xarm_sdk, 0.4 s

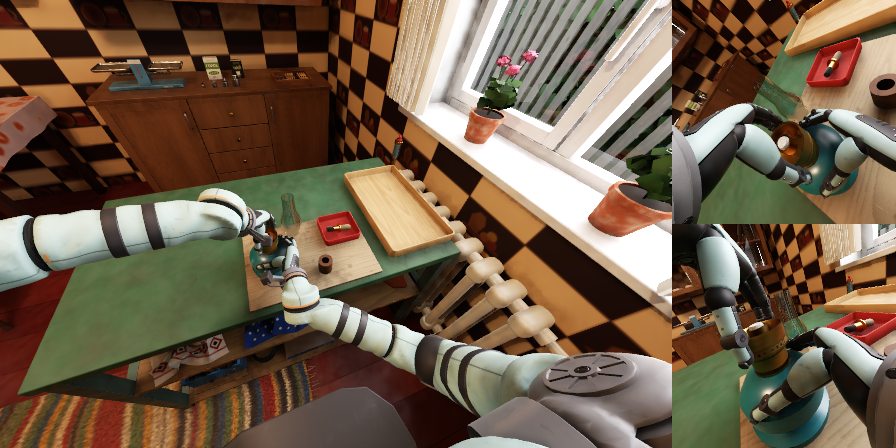R 539 -14 813, 69 61 -40, 69 -72 9, 81, tips 12 -14 102, 18 89 104, 3 91 105. L 541 -9 867, -2 1 -100, -88 48 2, 67, tips 13 1 104, 18 -79 105, 4 -79 105. Base. Camera 150 -38 1327, 62 -26 -74, -33 -94 5
right.set_servo_cartesian([539.2, -13.9, 812.6, 166.7, -65.9, 56.2])
right.set_gripper_position(850)
right.move_thumb(12.4, -13.5, 102.1)
right.move_index(17.6, 89.3, 104.2)
right.move_middle(3.2, 90.9, 104.9)
left.set_servo_cartesian([540.9, -8.5, 866.8, 179.0, -0.1, -118.5])
left.set_gripper_position(705)
left.move_thumb(12.7, 0.6, 104.4)
left.move_index(17.8, -78.7, 105.3)
left.move_middle(3.7, -78.9, 105.4)
base.move(0.0, 0.0, 0.0)

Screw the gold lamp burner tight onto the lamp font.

right.set_servo_cartesian([539.7, -14.5, 804.7, 166.5, -65.3, 56.5])
right.set_gripper_position(804)
right.move_thumb(-4.6, 19.3, 104.1)
right.move_index(17.5, 88.4, 104.3)
right.move_middle(3.2, 55.8, 102.9)
left.set_servo_cartesian([543.4, -9.2, 867.4, 179.7, 0.2, -66.8])
left.set_gripper_position(662)
left.move_thumb(12.7, -2.4, 104.4)
left.move_index(17.8, -75.7, 105.3)
left.move_middle(3.7, -75.9, 105.4)
base.move(0.0, -0.1, 0.0)
